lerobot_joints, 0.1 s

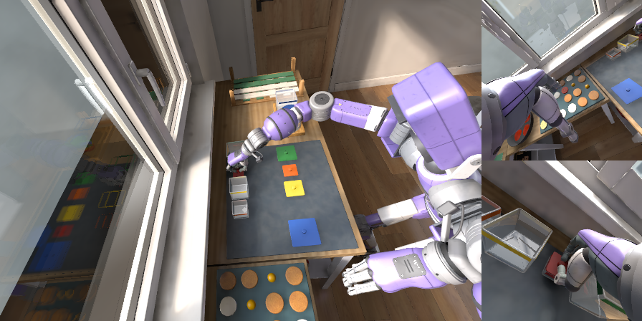R joints 127 41 -103 66 -105 45 -145, 729 -270 35, 4 0 -100, 100 -1 4, 3, tips 18 33 106, 19 59 108, 7 44 72, -10 40 64. L joints 156 71 -67 120 97 -106 50, 407 271 338, 0 0 -100, -100 0 0, 96, tips 15 12 123, 21 -106 124, 4 -106 125, -13 -107 122. Torso joints 285. Base. Camera 626 380 915, 8 -63 -77, -99 5 -13
{"right_j1.pos": 127.3, "right_j2.pos": 40.6, "right_j3.pos": -103.2, "right_j4.pos": 65.5, "right_j5.pos": -105.1, "right_j6.pos": 45.3, "right_j7.pos": -145.0, "right_grip.pos": 4, "right_thumb_x.pos": 17.7, "right_thumb_y.pos": 33.2, "right_thumb_z.pos": 105.9, "right_index_x.pos": 18.5, "right_index_y.pos": 59.3, "right_index_z.pos": 107.6, "right_middle_x.pos": 6.7, "right_middle_y.pos": 43.8, "right_middle_z.pos": 72.0, "right_ring_x.pos": -9.8, "right_ring_y.pos": 40.2, "right_ring_z.pos": 64.3, "left_j1.pos": 156.1, "left_j2.pos": 71.0, "left_j3.pos": -66.6, "left_j4.pos": 120.4, "left_j5.pos": 97.3, "left_j6.pos": -106.2, "left_j7.pos": 50.1, "left_grip.pos": 100, "left_thumb_x.pos": 15.1, "left_thumb_y.pos": 12.0, "left_thumb_z.pos": 123.1, "left_index_x.pos": 21.1, "left_index_y.pos": -105.7, "left_index_z.pos": 124.2, "left_middle_x.pos": 4.0, "left_middle_y.pos": -106.2, "left_middle_z.pos": 125.3, "left_ring_x.pos": -12.5, "left_ring_y.pos": -106.9, "left_ring_z.pos": 121.5, "t1.pos": 284.5, "forward.pos": 0.0, "left.pos": 0.0, "turn_left.pos": 0.0}

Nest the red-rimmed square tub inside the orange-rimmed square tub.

{"right_j1.pos": 127.5, "right_j2.pos": 40.7, "right_j3.pos": -103.1, "right_j4.pos": 65.6, "right_j5.pos": -105.0, "right_j6.pos": 45.6, "right_j7.pos": -145.1, "right_grip.pos": 0, "right_thumb_x.pos": 18.4, "right_thumb_y.pos": 36.9, "right_thumb_z.pos": 104.1, "right_index_x.pos": 19.2, "right_index_y.pos": 55.3, "right_index_z.pos": 105.7, "right_middle_x.pos": 6.7, "right_middle_y.pos": 43.8, "right_middle_z.pos": 69.0, "right_ring_x.pos": -9.8, "right_ring_y.pos": 40.2, "right_ring_z.pos": 61.3, "left_j1.pos": 156.1, "left_j2.pos": 71.0, "left_j3.pos": -66.6, "left_j4.pos": 120.4, "left_j5.pos": 97.3, "left_j6.pos": -106.2, "left_j7.pos": 50.1, "left_grip.pos": 100, "left_thumb_x.pos": 15.1, "left_thumb_y.pos": 12.0, "left_thumb_z.pos": 123.1, "left_index_x.pos": 21.1, "left_index_y.pos": -105.7, "left_index_z.pos": 124.2, "left_middle_x.pos": 4.0, "left_middle_y.pos": -106.2, "left_middle_z.pos": 125.3, "left_ring_x.pos": -12.5, "left_ring_y.pos": -106.9, "left_ring_z.pos": 121.5, "t1.pos": 284.5, "forward.pos": 0.1, "left.pos": 0.1, "turn_left.pos": 0.0}
